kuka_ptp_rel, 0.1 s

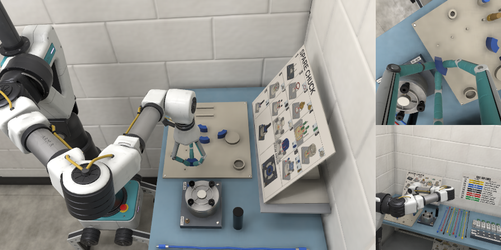R joints 97 48 -108 126 85 -76 48, 477 -150 78, 1 0 -100, 86 51 1, 14, tips 0 -13 199, 14 8 199, -11 6 199. Torso joints 411. Base. Camera 591 -821 1073, -10 64 -76, 99 5 -9

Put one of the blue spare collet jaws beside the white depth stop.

PTP_REL {A1 0.21, A2 1.76, A3 0.26, A4 -0.53, A5 0.43, A6 -0.75, A7 -2.04}
GRIP(0.0)
SET_torso({t1 7.4})
